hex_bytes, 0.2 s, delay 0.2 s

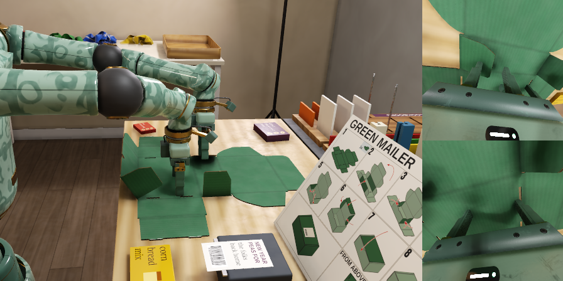R -64 527 967, 1 100 0, 16 0 -99, 95. L 0 498 1089, 3 98 -21, 16 -22 -96, 45. Base. Camera 542, 2 39 92, 100 -4 0

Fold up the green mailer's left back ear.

80080080080080080022480580A80D800800800979800800800
